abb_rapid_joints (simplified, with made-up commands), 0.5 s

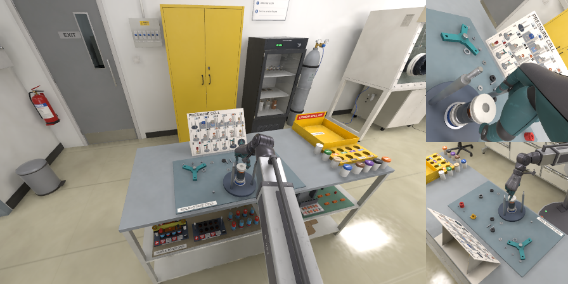R joints 0 101 86 18 -67 -44, 704 60 172, 12 -12 -99, 78 63 1, 35, tips 14 7 122, 15 83 123, 7 32 74, -8 28 67, -17 31 59. Torso joints 609. Base. Camera 42 176 757, 82 4 -57, 5 -100 0
MoveAbsJ [-0.3,101.3,85.6,17.6,-66.6,-43.8], v10, fine, tool0;
g_MoveTo 35.3;
Set_thumb [14.5,7.1,122.5];
Set_index [15.0,82.8,123.0];
Set_middle [6.9,32.0,73.6];
Set_ring [-7.9,28.2,66.7];
Set_little [-17.4,30.5,58.7];
Set_torso [609.4];
Set_base [0.0,0.0,0.0];

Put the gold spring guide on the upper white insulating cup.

MoveAbsJ [-0.2,108.6,105.3,16.9,-73.6,-41.5], v200, fine, tool0;
g_MoveTo 39.6;
Set_thumb [14.5,6.9,121.7];
Set_index [15.0,88.2,122.1];
Set_middle [6.3,36.0,86.2];
Set_ring [-8.9,31.0,76.2];
Set_little [-17.5,31.9,66.6];
Set_base [0.0,-0.1,0.0];
